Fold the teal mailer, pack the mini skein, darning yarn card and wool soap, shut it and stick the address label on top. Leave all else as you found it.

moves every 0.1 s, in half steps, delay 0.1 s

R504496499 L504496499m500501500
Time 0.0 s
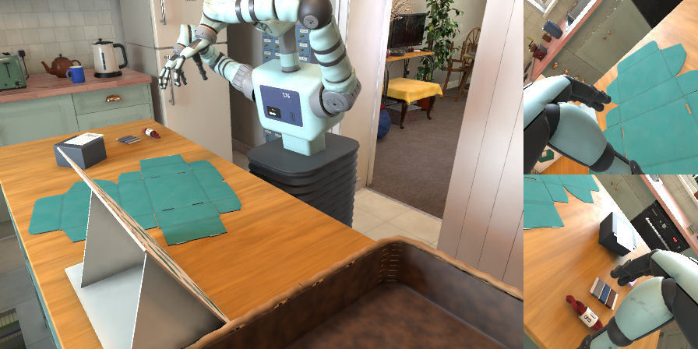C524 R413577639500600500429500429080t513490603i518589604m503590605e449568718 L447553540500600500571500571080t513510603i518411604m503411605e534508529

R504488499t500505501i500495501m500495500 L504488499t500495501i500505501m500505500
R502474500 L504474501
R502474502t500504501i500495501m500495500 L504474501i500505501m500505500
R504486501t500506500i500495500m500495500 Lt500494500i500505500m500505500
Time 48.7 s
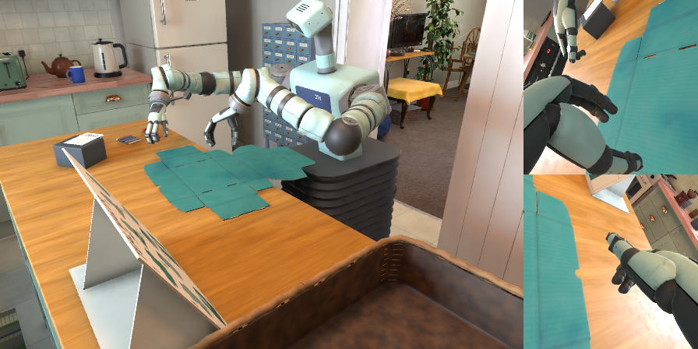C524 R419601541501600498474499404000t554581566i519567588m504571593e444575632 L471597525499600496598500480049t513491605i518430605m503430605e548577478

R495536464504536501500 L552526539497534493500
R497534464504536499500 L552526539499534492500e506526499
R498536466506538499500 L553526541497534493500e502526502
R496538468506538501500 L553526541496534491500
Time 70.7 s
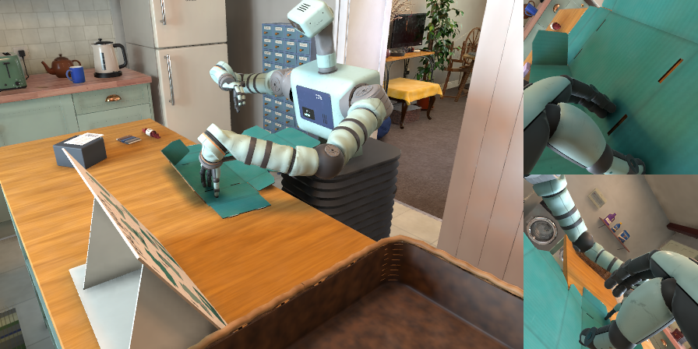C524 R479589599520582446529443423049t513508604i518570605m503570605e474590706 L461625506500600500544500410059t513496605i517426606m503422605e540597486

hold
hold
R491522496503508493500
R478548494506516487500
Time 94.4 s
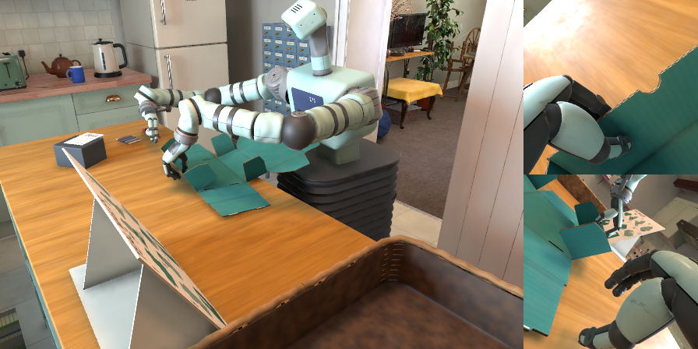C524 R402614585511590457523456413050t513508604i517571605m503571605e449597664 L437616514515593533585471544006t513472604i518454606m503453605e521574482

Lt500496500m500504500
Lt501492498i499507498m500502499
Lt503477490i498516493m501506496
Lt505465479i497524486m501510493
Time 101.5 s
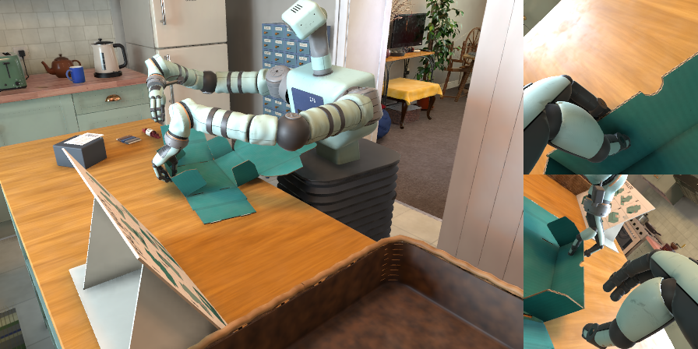C524 R415590565509596473495474404038t513514604i517565605m503564605e444578659 L431617511514594532587473541001t512471604i518457605m502457605e518575485

R508506466512532488500t500503500m500499500 L503494504t500508500i500486500m500490500
R508506466512532488500t501516497i500490498m500495499 L503494504500504500500t500513500i500481499m500485500
R507506464512532488500t500501500i500499500m500499500 L503494504502506498500t500517500i500480499m501484500
R507506464512532488500t501512497i500491498m500495499 L502490502502506498500t500518500i500482500m501482501
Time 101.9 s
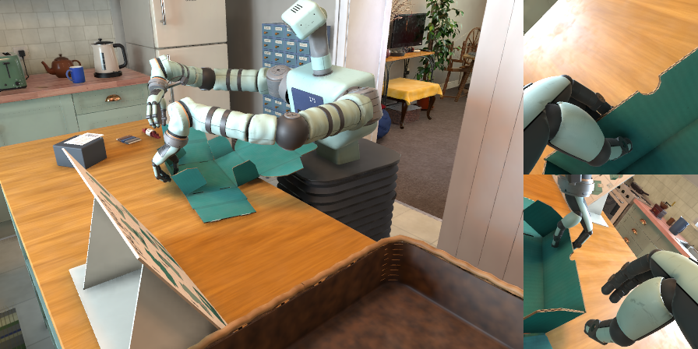C524 R416592557513597480469485406028t513519604i517560605m504561605e443574653 L431616512516594531588472538016t512477604i518447606m502448604e517575486

R507506464512532488500t500493501i500504501m500502500 L493470497t500511500m501486501
R507506464512532488500t500495501m500502501 L486448492t500505500
R508506466512532488500m500503501 L493428493499500504500m500496500
R508506466512532488500 L502420498498502509500
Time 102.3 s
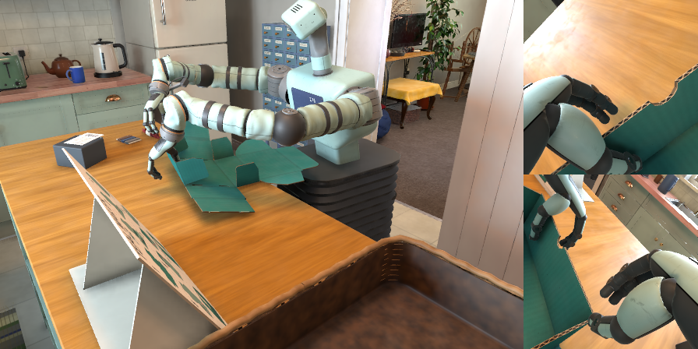C524 R417594549519597485446497416024t513522604i517558605m504559605e442569645 L429610511518593532589470536049t512492604i518430605m503430605e515572488

R508506466512532488500 L515436491496508513500
R508506466512532490500 L525460481497514515500
R507506464512532490500 L531478472499522516500
R505506464512532488500 L532488465499528518500
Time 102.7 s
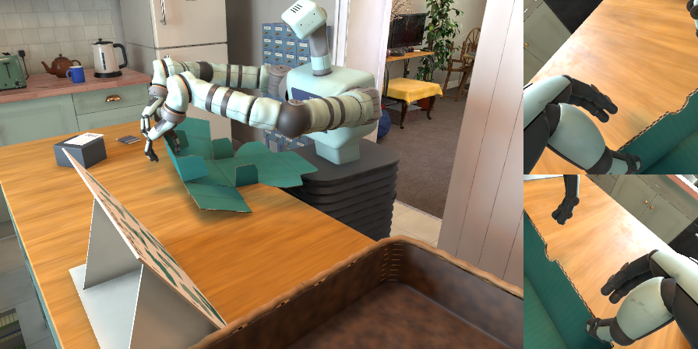C524 R418596542525596489428511432029t513519604i517560605m504561605e442564634 L431597509512595528593479531050t512492604i518429606m503429605e519567484

R506510466512532488500 L531494461500530520500
R505514471512530488500 L531494461500532520500
R500522478510522490500 L533494461500532520500
R497532482507512495500 L531496461499530518500
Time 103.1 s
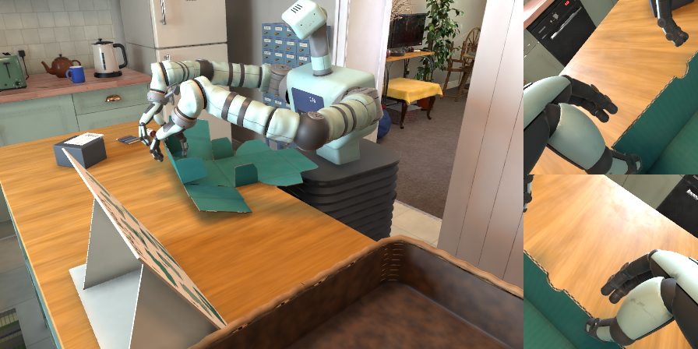C524 R419599534533594491416525452029t513518604i517560605m504561605e444561622 L438596500503597526599494509050t512492604i518429606m503429605e529573475

R500544492502506498500 L531496461499530518500
R506552501500502498500 L532494463499532518500
R514550508 L532494463499532518500
R518542511 L529494462500530520500
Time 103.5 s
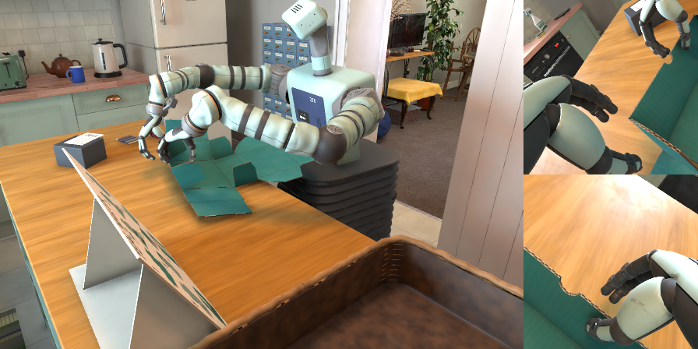C524 R419609532535593492414529458029t513518604i517560605m504561605e445566618 L444595491495597525598509485050t512492604i518429606m503429605e538579469

R514524508 L529496462500530520500
L531496461499530518500
L531496461497532519500
R501496504 L531496461498532521500
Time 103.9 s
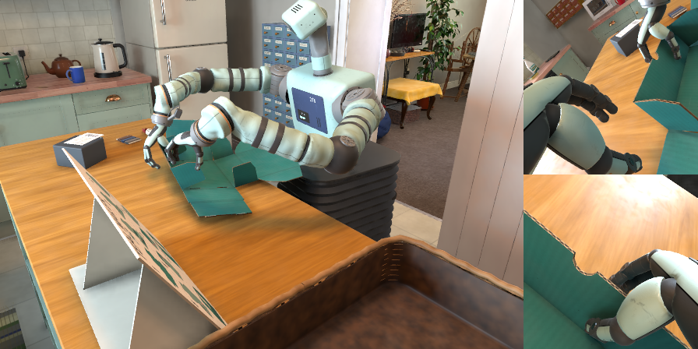C524 R422615533535593492414529458029t513518604i517560605m504561605e444569619 L450595482486595527590524463050t512492604i518429606m503429605e545584467

L530496464499530518500
L528498464499530518500
L527502468497530519500
L525508471497530519500
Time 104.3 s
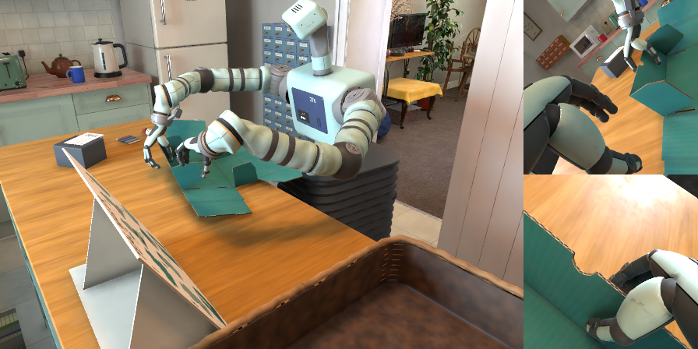C524 R421615533535593492414529458029t513518604i517560605m504561605e444569620 L457595473478593531574536443050t512492604i518429606m503429605e546588467

L522516475499526516500
L518526478498520513500
L515544483e486526513
L512562490e492538512
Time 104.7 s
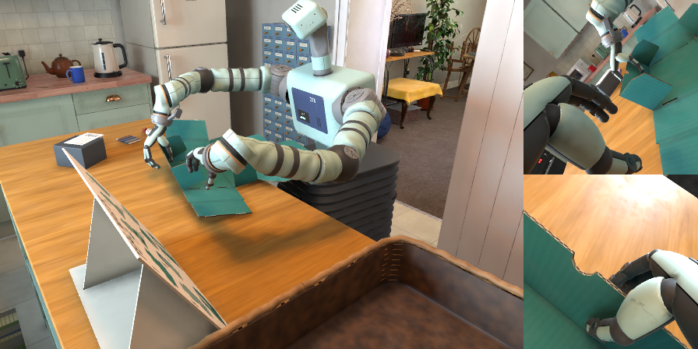C524 R421615533535593492414529458029t513518604i517560605m504561605e444569620 L461599467473590535556544430050t512492604i518429606m503429605e545590468

L507570497
L504570499
L502560502500500500500
L501548504
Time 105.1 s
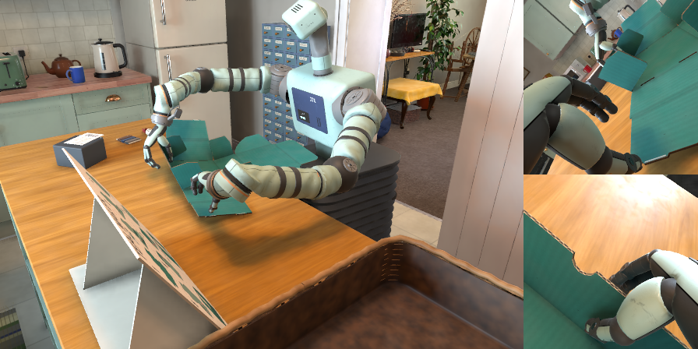C524 R421615533535593492414529458029t513518604i517560605m504561605e444569620 L463614465473590535555544429050t512492604i518429606m503429605e545598470

L501526504
hold
hold
hold
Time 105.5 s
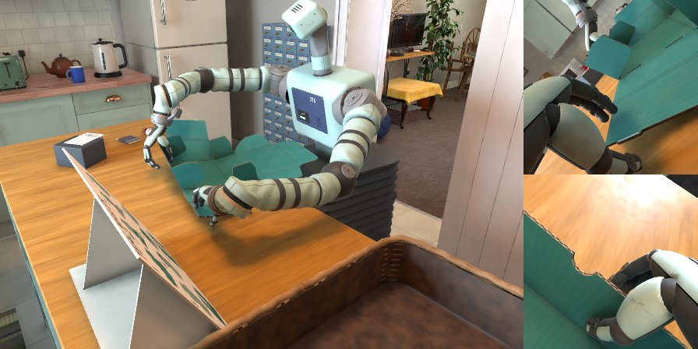C524 R421615533535593492414529458029t513518604i517560605m504561605e444569620 L462621465473590535555544429050t512492604i518429606m503429605e545601471

hold
hold
R499498506 L501494506
hold
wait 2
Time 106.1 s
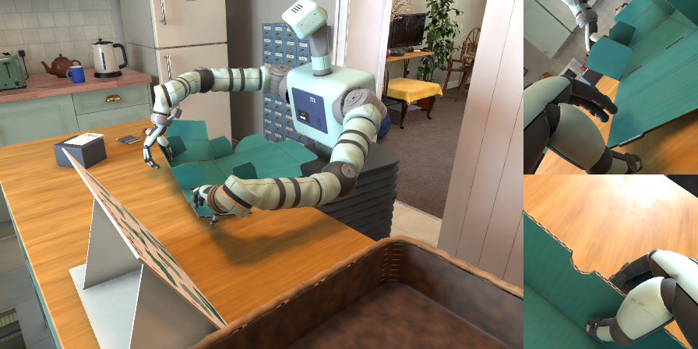C524 R421615533535593492414529458029t513518604i517560605m504561605e444569620 L462621465473590535555544429050t512492604i518429606m503429605e545601471

R500498502t500505500i500495500m500495500
R499500504500502500500
R497500505t500505500i500495500m500495500
R495500505500502500500t500504500i500495500m500495500
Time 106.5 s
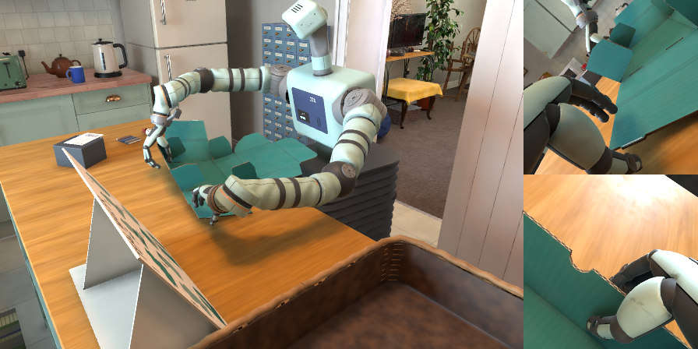C524 R421615533535593492414529459022t513522604i517556605m504557605e444569620 L462621465473590535555544429050t512492604i518429605m503429605e545601471

R497500505500502500500t500504500i500495500m500495500
R497500505500502500500i500495500m500495500
R497500505500502500500t500504500i500495500m500494500
Rt500504500i500495500m500494500
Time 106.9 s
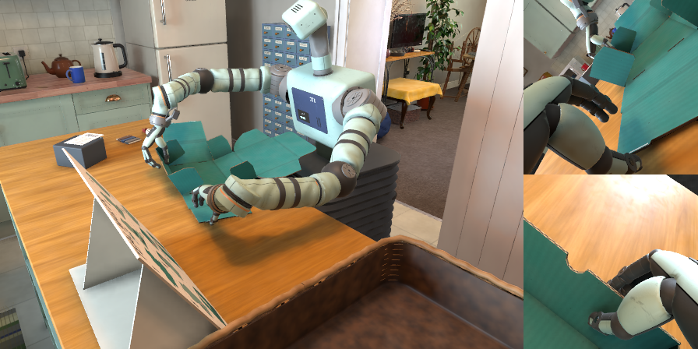C524 R420616534535593492413529460013t513526604i517551605m504551606e444569620 L462621465473590535555544429050t512492604i518429606m503429605e545601471

R500498502t499504500i500494500m500494500
Rt499504500i500494500m500494500
Rt500505500i500494500m500495500
Rt500505500
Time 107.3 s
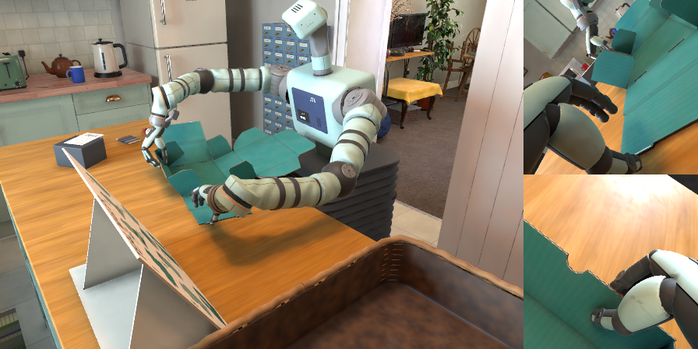C524 R419616534535593492413530461002t513530605i517545606m504544606e444569620 L462621465473590535555544429050t512492604i518429606m503429605e545601471

Rt501508497i500493497m500497498
Rt503523489i499484492m501493495
Rt505535478i498477486m501489492
Rt506538476i498477485m501489493
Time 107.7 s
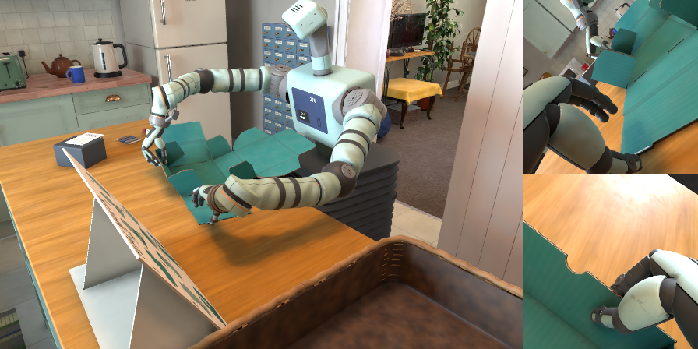C524 R419616534535593492413530461000t513531604i517542605m504541604e444569620 L462621465473590535555544429050t512492604i518429605m503429605e545601471

Ri498475484m500488493
Rt505535478m501487493
hold
R503494504
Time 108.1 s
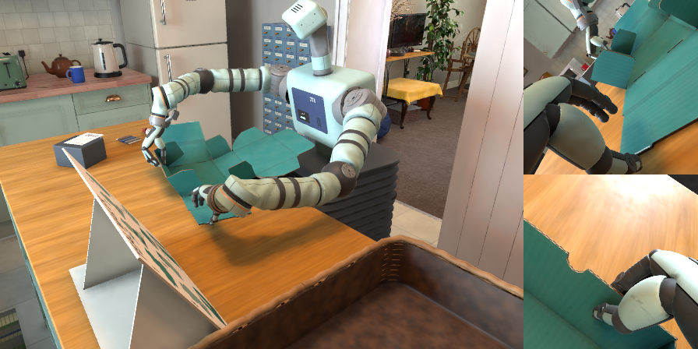C524 R419616534535593492413529461000t513533604i518542605m504542605e444569620 L462621465473590535555544429050t512492604i518429606m503429605e545601471

R503486504498502502500
R505476505497500507500
R505466505496500509500
R505462503496500509500e501476506 L501496504
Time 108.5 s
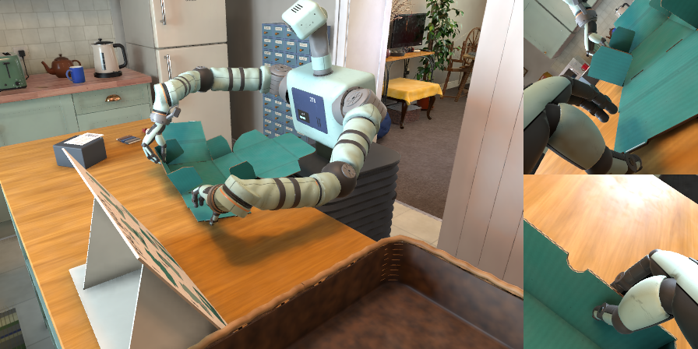C524 R420613534532594490412526461000t513533604i518542605m504542605e444568621 L462621465473590535555544429050t512492604i518429606m503429605e545601471

R505472503e502482502 L495496507500502500500
L490496512
L487496515500502500500
L487498517
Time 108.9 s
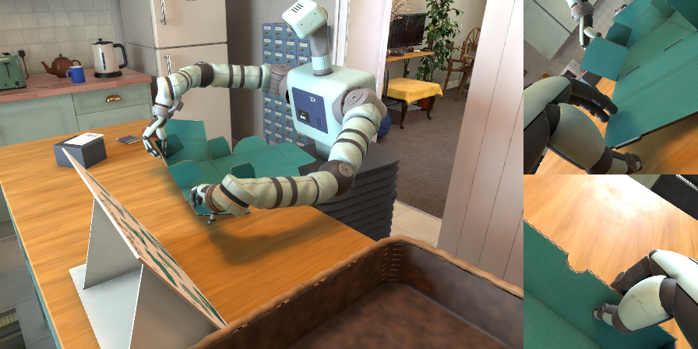C524 R420609534529595489411523460000t513533604i518542605m504542605e444564622 L461621467473590535555544429050t512492604i518429606m503429605e544601472

R500512502500500498500 L487496517498502500500
R500526502 L488494514498504500500
R500530502502500498500 L492496510
R501528504502500498500 L498496509
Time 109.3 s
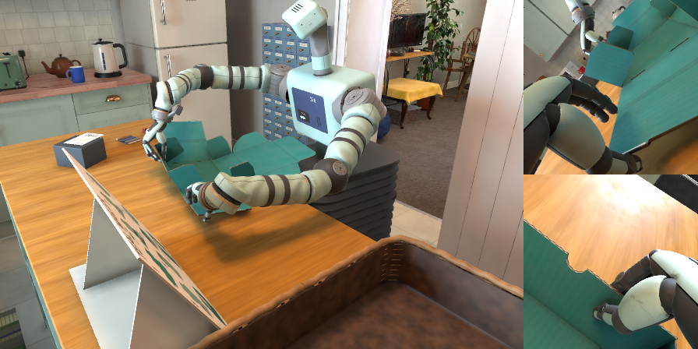C524 R420613534530595489411524460000t513533604i518542605m504542605e444566622 L457621469474590535553544427051t512493604i518429606m503429605e540600473

R500520502500500498500 L501494508t501499500
R502514502500500498500 L501492506
hold
L501498504
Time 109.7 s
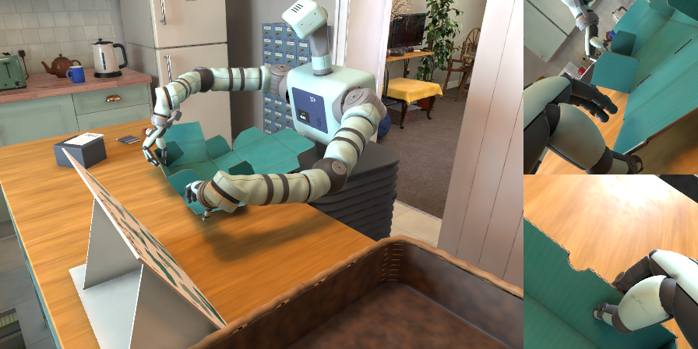C524 R419617534532594490412525461000t513533604i518542605m504542605e444569621 L457620470474590535553544427051t513493604i518429606m503429605e540600473

Lt500498501
R505508503
R505508503
L501492506t500497500
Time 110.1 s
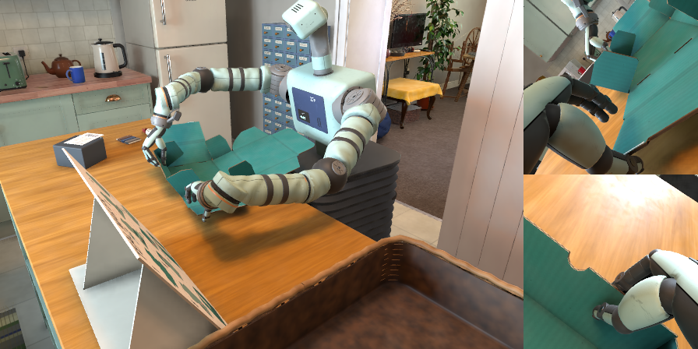C524 R419617534532594490412525461000t513533604i518542605m504542605e444569621 L457621470474590535553544427052t513494605i518429606m503429605e540600474

L505478513t501496500
L506460521498498498500t501496500
L499444529495498497500
L492434534495500497500t501495500
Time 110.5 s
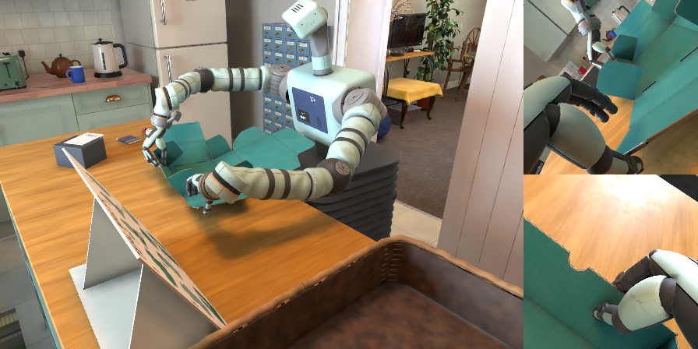C524 R419617534532594490412526461000t513533604i518542605m504542605e444569621 L458615472475591534554542427051t512494605i518429606m503429605e542600472

L484428544495500495500
L480426555493500495500
L475432564493500495500
L474440568493500495500
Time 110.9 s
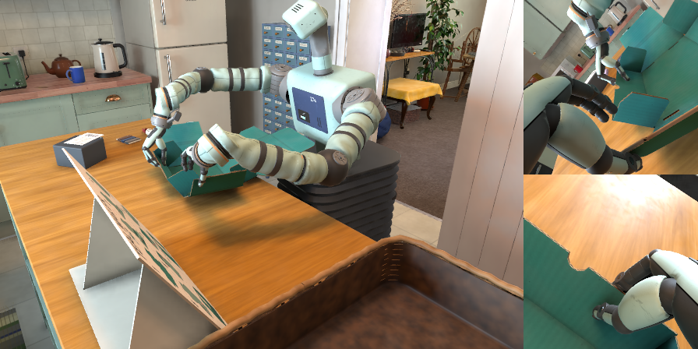C524 R419617534532594490412526461000t513533604i518542605m504542605e444569621 L454600482478593529555536425049t513491605i518429606m503429605e539594472

L471448573493500495500
L470456577495500497500
L469468581498500498500
L469480583
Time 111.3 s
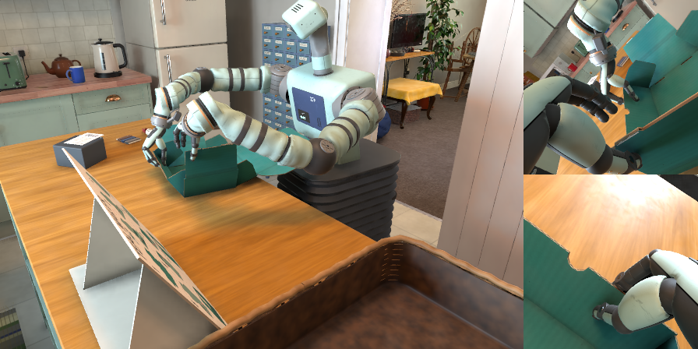C524 R419617534532594490412526460000t513533604i518542605m504542605e444569621 L447590498482595525557531423049t513491605i518429606m503429605e532587474

L467492586t500499500
L473502574
L498500513
L524496445t501499500
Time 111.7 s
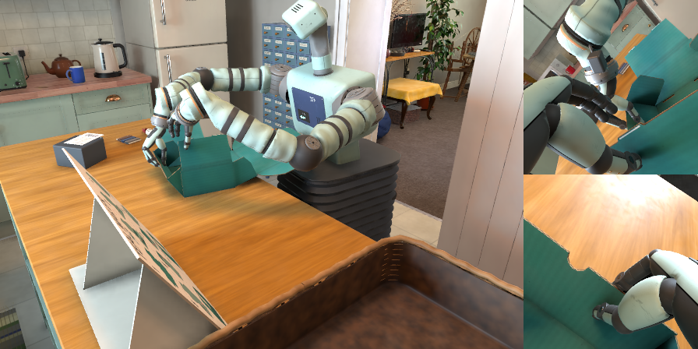C524 R419617534532594490412526460000t513533604i518542605m504542605e444569621 L441590513482595524556530423049t513491605i518429605m503429605e525587480

L538500413
L540508411502500502500t500500499
L536506414502500502500
L534498420502500502500t500501500
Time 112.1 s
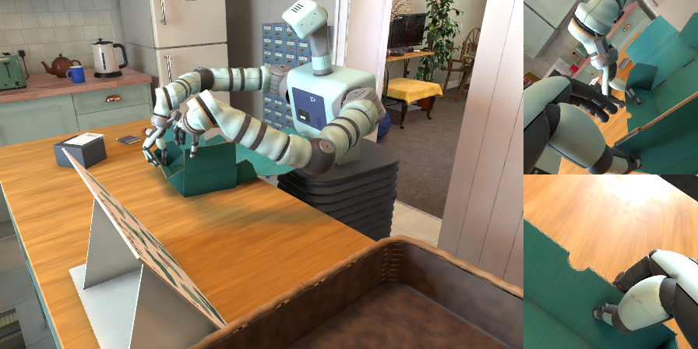C524 R419617534532594490412526461000t513533604i518542605m504542605e444569621 L449591495481595526556532424048t513490604i518429606m503429605e532588475

L528484436502500502500
L520476455
L510480478500500500500t500501500
hold
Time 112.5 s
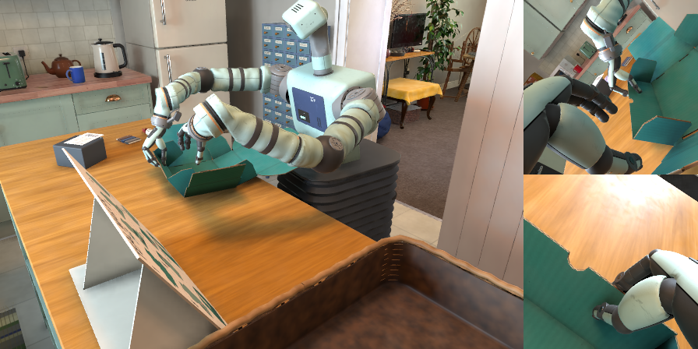C524 R419617534532594490412526461000t513533604i518542605m504542605e444569621 L454588482480594527556534424049t513491604i518429606m503429605e536585471

L502496502500500500500
hold
L503498506t500497500i500503500m500503500
L516500521496500499500t500494500i500505500m500505500
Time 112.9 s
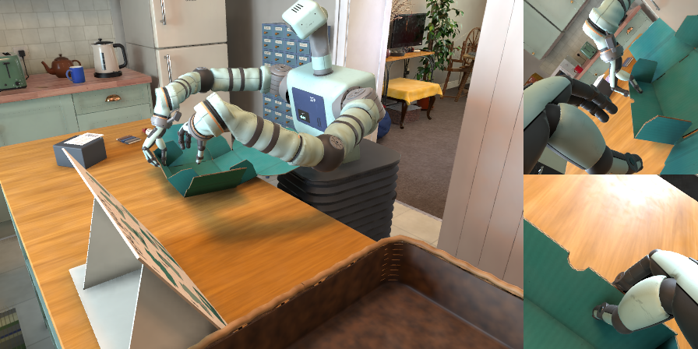C524 R419617534532594490412526460000t513533604i518542605m504542605e444569621 L454587482480594528556534424050t513492604i518429606m503429605e536584471

L534502540493502495500m500505500
L552502557490504492500t500495500i500505500m500505500
L564504571488504492500t500496500i500505500m500505500
Rt504534479i497474484 L570504578488504490500t500496500
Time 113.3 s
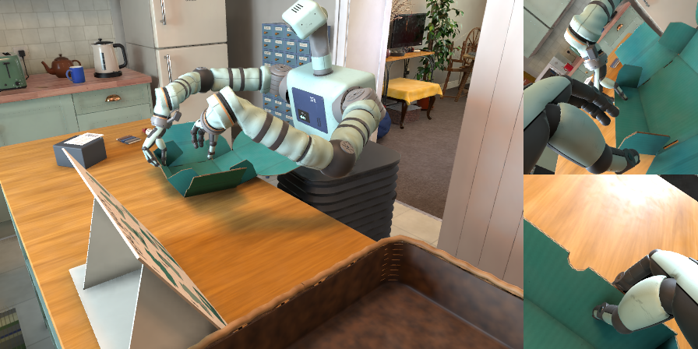C524 R419617534532594490412526460000t513533604i518542605m504542605e444569621 L463588491484596522556527422039t513486604i518435606m503435605e543587468

L572504580488504490500t500491499i499507499m500503499
L572506580488504490500t500499500i500501500m500501500
L570510576488504490500t500493499i500506499m500504499
L559528566490504490500t500502500i500498500m500500501
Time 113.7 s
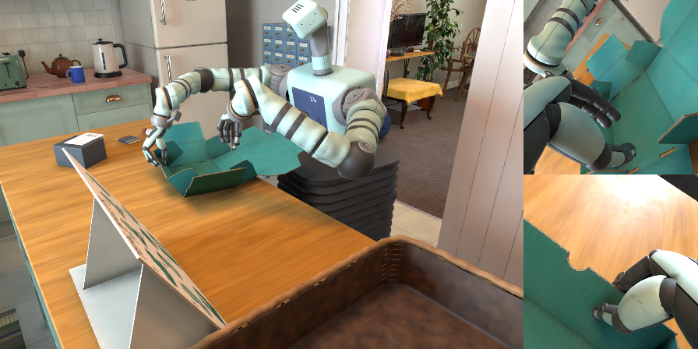C524 R419617534532594490412526460000t513533604i518542605m504542605e444569621 L478590508490599512556515418029t513481604i518440605m503438605e553586464

L545548553492504491500
L524560530t500504501
L508562511m500499500
L502556502
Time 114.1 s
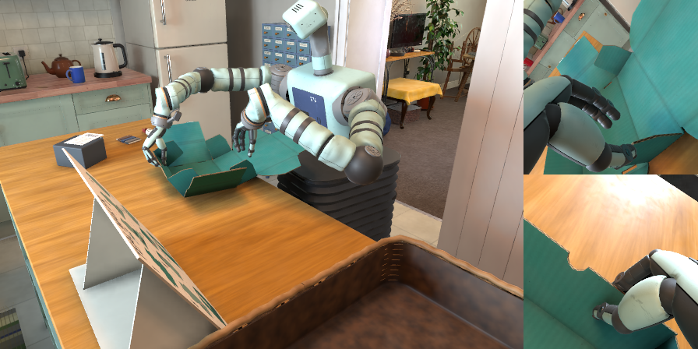C524 R419617534532594490412526460000t513533604i518542605m504542605e444569621 L486602516495600507555509417031t513482604i518439605m503439606e558589464

L502546502
L500526502
L500508502
hold
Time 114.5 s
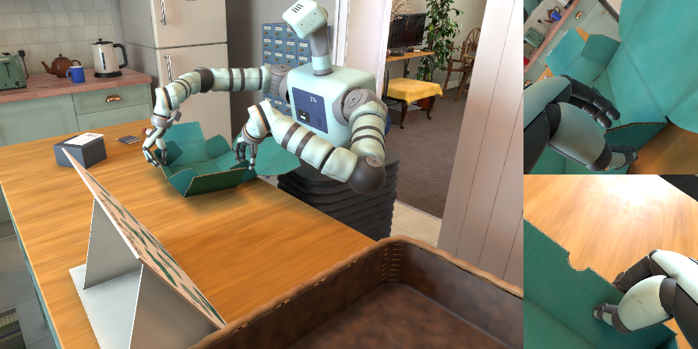C524 R419617534532594490412526461000t513533604i518542605m504542605e444569621 L486610516495600508555509417032t513483605i518439605m503438605e560596465

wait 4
L500498500
hold
hold
hold
L500498502t500494500i500504500m500505500
L500498502500498500500
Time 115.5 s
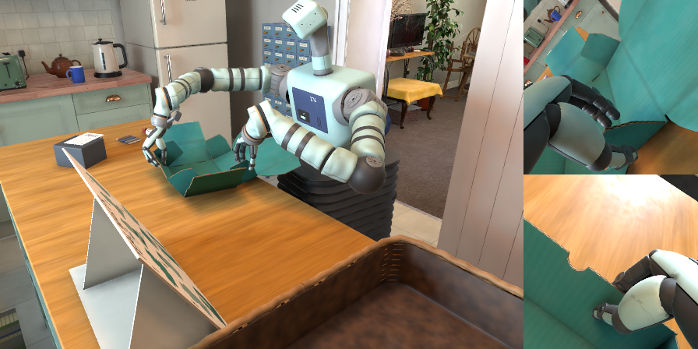C524 R419617534532594490412526460000t513533604i518542605m504542605e444569621 L486611516495600507555509417032t513483605i518439605m503438605e560596465

Lt500494500i500504500m500505500
L502500500500498500500t500495500i500504500m500506500
L502500500500496500500t500495500i500504500m500506500
Li500504500m500506500
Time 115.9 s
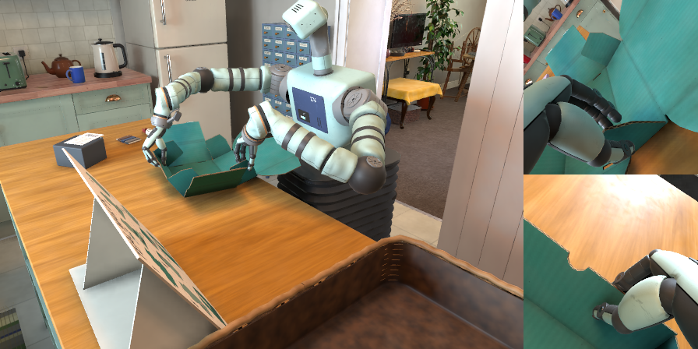C524 R419617534532594490412526460000t513533604i518542605m504542605e444569621 L486611516495600507556509417021t513477605i518443605m503444606e561596465

L500498502500498500500t500495500i500504501m500506500
L500500502t500495500i500504501m500506500
L500500500500498500500t500495500i500505500m500506500
Lt500495500i500507500m500506500
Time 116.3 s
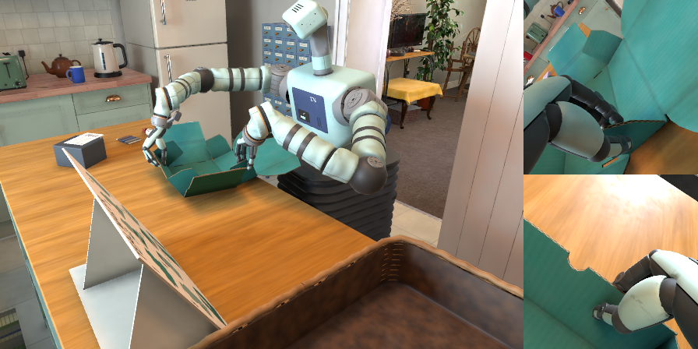C524 R419617534532594490412526460000t513533604i518542605m504542605e444569621 L486611516495600507557509419010t513472605i518447606m503451606e561596465

Lt500495499i500507499m500505499
Lt499499499i500507499m500501499
Lt500490496i500506497m500504497
L498496502498502500500t503475489i499514493m501509495
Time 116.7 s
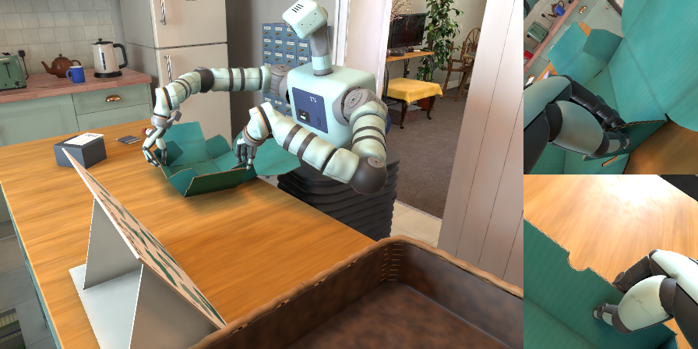C524 R419617534532594490412526460000t513533604i518542605m504542605e444569621 L486611516495600507558509419002t513469605i518455605m503455606e561596465

L484492501500512500500t505464478i498521487m501514492
Rt503534479 L467490498500524500500t506463477i498522487m501515492
L459490498500530500500
L456494496500530500500
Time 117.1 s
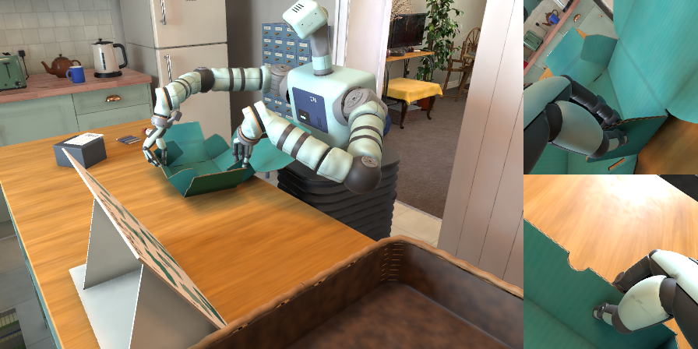C524 R419617534532594490412526461000t513533604i518542605m504542605e444569621 L483610516496600508550509414000t513466604i518457604m504456605e556596466

L456504496498530500500i498523486m500515491
L456512496498530502500t505466478
L456516496498528502500
L463518497498526500500
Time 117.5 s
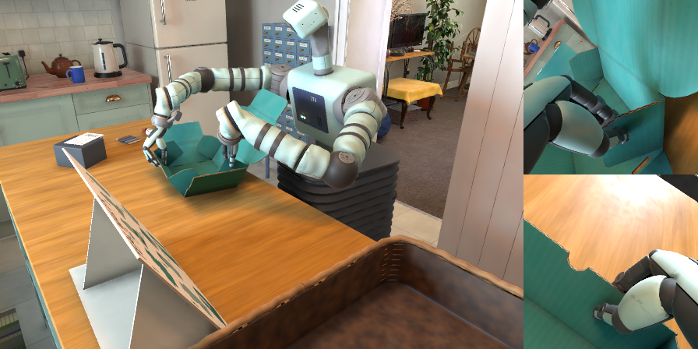C524 R419617534532594490412525460000t513533604i518542605m504542605e444569621 L474610515498600509529509405000t514465603i518456605m504456606e543594470

L478514500498516500500
L492506501498506502500
hold
hold
